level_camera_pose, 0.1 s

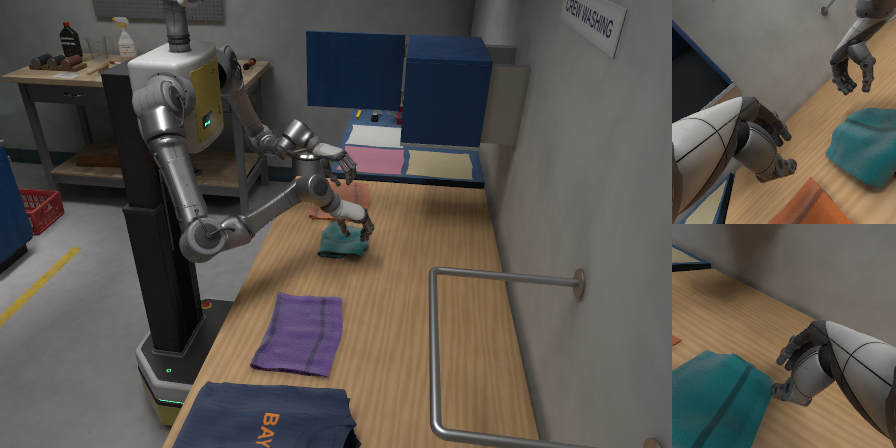R 67 847 1382, 9 96 26, 100 -7 -6, 30, tips 15 28 134, 25 74 135, 6 74 135, -12 74 131. L 31 785 1620, 40 90 -16, -79 43 44, 30, tips 15 -28 134, 25 -74 135, 6 -74 135, -12 -74 131. Base. Camera 1749, 0 51 86, 100 -1 0
R517712596509596526600493494030t500500500i500500500m500500500r500500500 L508696655540590484421543544030t500500500i500500500m500500500r500500500 B500500500

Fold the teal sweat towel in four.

R518713597508596527600494494030 L511701650530594483414534537030m500501499
